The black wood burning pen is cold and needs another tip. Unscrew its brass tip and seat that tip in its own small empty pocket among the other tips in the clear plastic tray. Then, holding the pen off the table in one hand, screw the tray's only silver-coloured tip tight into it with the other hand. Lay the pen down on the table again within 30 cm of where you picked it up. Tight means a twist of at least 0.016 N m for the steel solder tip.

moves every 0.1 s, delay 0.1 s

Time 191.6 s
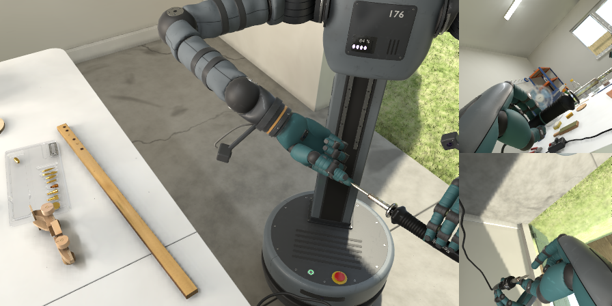C542 R550639389565499424549577541009t515530624i515564626m507543574r490540566l479539559e476613474 L578637357442557442546582535015t514469624i521439625m504439625r487440621l472443609e672629431

hold
R504499498
R508500494
R508500492499500499500
R507500492
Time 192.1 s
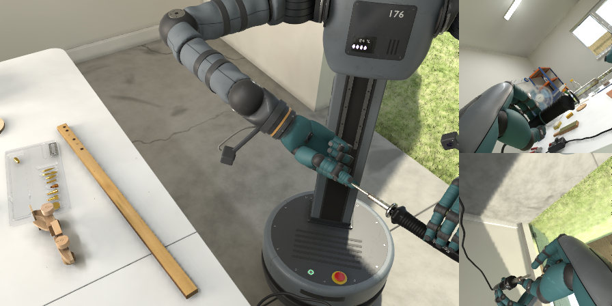C542 R552639387565499424549577541009t515530624i515564626m507543574r490540566l479539559e476613472 L578637357442557442546582535015t514469624i521439625m504439625r487440621l472443609e672629431

R507499494
R506499495
R503499497
hold
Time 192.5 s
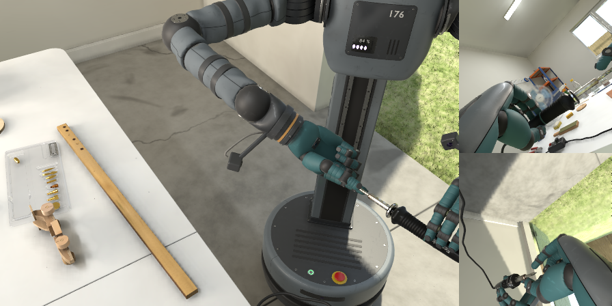C542 R555639384565498424549577541009t515530624i515564626m507543574r490540566l479539559e478614467 L578637357442557442546582535015t514469624i521439625m504439625r487440621l472443609e672629431

hold
Rt500503500i501496500
Rt500505500i501494500
Rt500505500
Rt500505500i501494500
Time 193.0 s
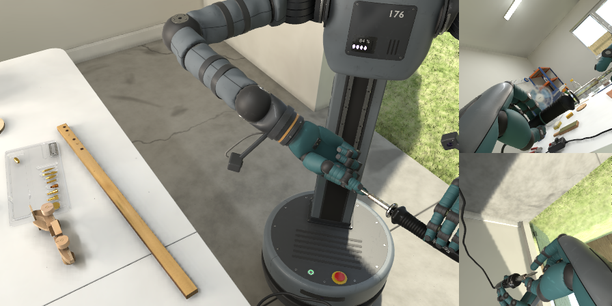C542 R555639384565498424549577541003t515534624i516559626m507543574r490540566l479539559e478614467 L578637357442557442546582535015t514469624i521439625m504439625r487440621l472443609e672629431

Rt500504500i501494500
Rt500504500i501494500
Rt500505500i500495499
Rt500502499i500497499
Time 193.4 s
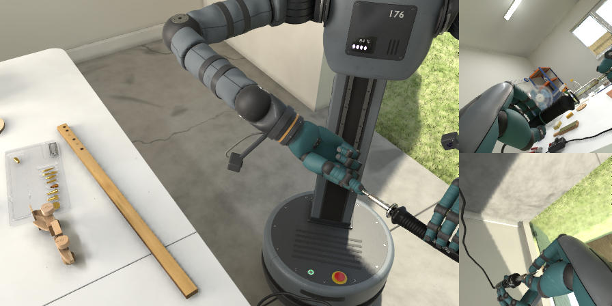C542 R555639384565498424550577541000t515537625i517554626m507543574r490540566l479539559e478614467 L578637357442557442546582535015t514469624i521439625m504439625r487440622l472443609e672629431

Rt500506498i500493498m500500499r500500499l500500499
Rt501509496i502490496m500500497r500500497l501500497
hold
Rt501510497i502490496m500500497r500500497
Ri501491497m500500497r500500497l500500498
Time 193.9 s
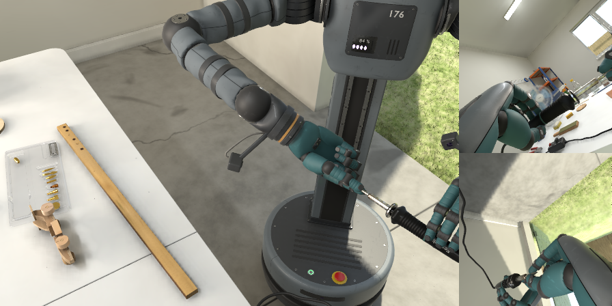C542 R555639384565498424550577541000t515538624i517553625m507543571r490540563l479539557e478614467 L578637357442557442546582535015t514469624i521439625m504439625r487440622l472443609e672629431

Rm500500497l500500498
Rm500500497r500500497l500500498
Rt501509497m500500497r500500497l500501498
R500500502503500496500
R500500501508500491500m500500497r500501498l500501498
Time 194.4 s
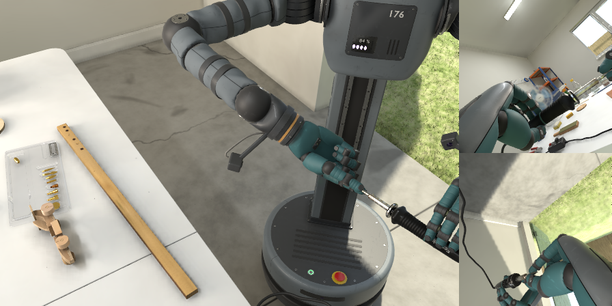C542 R555639384565498424550576541000t515538624i516553626m507544567r491540559l479540554e478614468 L578637357442557442546582535015t514469624i521439625m504439625r487440622l472443609e672629431

R501499501512500486500 Lt503480493m501506498r501503499
R501499501516500481500
R500500501520500476500m500501498r499501499l500501499
R500500501523499472500e507518495
